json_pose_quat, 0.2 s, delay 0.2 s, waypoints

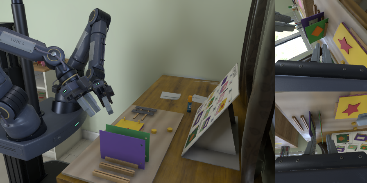R 439 -189 162, 64 0 -77, 0 100 0, 26. L 437 -70 112, 66 -65 -38, 2 52 -85, 6. Base. Camera 838 -817 510, -33 88 -35, 93 36 1
{"right": {"position": [0.439, -0.189, 0.162], "rotation": [0.342, 0.003, 0.940, 0.000], "gripper": 0.026}, "left": {"position": [0.437, -0.070, 0.112], "rotation": [0.310, -0.163, 0.815, -0.462], "gripper": 0.006}, "base": [0.000, 0.000, 0.000]}

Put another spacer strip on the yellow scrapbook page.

{"right": {"position": [0.440, -0.189, 0.163]}, "left": {"position": [0.455, -0.014, 0.108], "rotation": [0.280, -0.111, 0.888, -0.347], "gripper": 0.008}}
